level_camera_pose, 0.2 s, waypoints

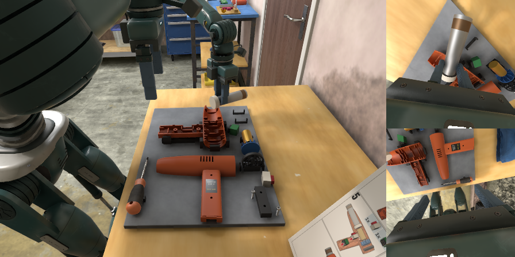R -85 208 476, 0 100 0, 1 0 -100, 110. L 77 399 745, 0 100 0, 43 0 -90, 31. Base. Camera 497, -2 57 82, 100 4 0
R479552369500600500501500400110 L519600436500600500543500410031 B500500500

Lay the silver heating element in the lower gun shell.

L516599435500600500570500429026
